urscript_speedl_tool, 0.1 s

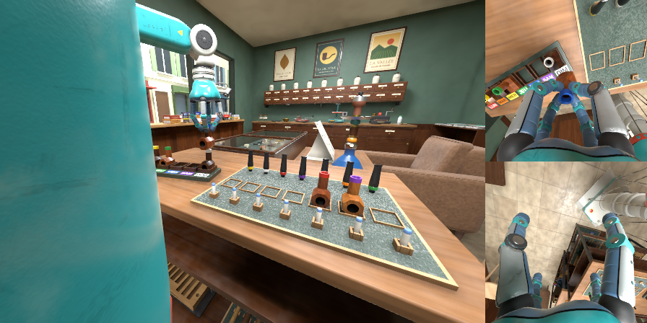R 382 -63 -209, -1 100 0, -53 -1 85, 126, tips 0 -73 123, 72 0 123, 0 72 123, -72 0 123. L -106 40 494, 1 100 0, 100 -1 4, 14, tips 0 14 123, 14 0 123, 0 -13 123, -13 0 123. Base. Head 58 16. Camera 1064, 0 28 96, 100 0 0

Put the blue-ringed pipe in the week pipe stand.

speedl(in_tool([0.000, 0.000, 0.000, 0.00, 0.00, 0.00]), a=5) # right
rq_move(0) # right
set_thumb([0.000, 0.000, 0.000]) # right
set_index([0.000, 0.000, 0.000]) # right
set_middle([0.000, 0.000, 0.000]) # right
set_ring([0.000, 0.000, 0.000]) # right
speedl(in_tool([0.123, -0.185, -0.026, -0.01, 0.04, -0.09]), a=5) # left
rq_move(254) # left
set_thumb([0.000, 0.000, 0.000]) # left
set_index([0.000, 0.000, 0.000]) # left
set_middle([0.000, 0.000, 0.000]) # left
set_ring([0.000, 0.000, 0.000]) # left
set_base([0.000, 0.000, 0.00])
set_head([0.00, 0.00])
